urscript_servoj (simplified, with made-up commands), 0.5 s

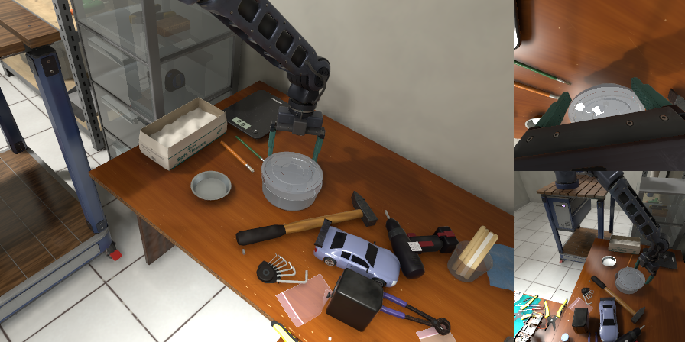R joints -40 83 28 56 -50 58 133, 731 613 50, 13 -18 -97, 82 57 0, 108. Camera 1084 -48 692, -41 59 -70, 76 65 10
servoj([-0.6985, 1.4414, 0.4843, 0.9700, -0.8741, 1.0037, 2.3221])
rq_move(5)

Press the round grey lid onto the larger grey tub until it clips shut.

servoj([-0.6707, 1.4242, 0.4744, 1.0060, -0.8755, 0.9834, 2.3140])
